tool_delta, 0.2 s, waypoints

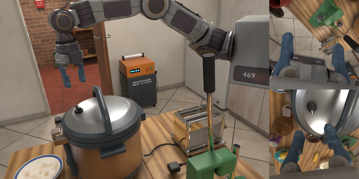R -205 220 584, 1 100 0, 68 -1 74, 36. L 266 43 302, 0 100 0, -81 0 59, 72. Base. Camera 603, -3 41 91, 100 8 0

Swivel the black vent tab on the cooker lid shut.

R504496518500501516500 L500500500 B500500500
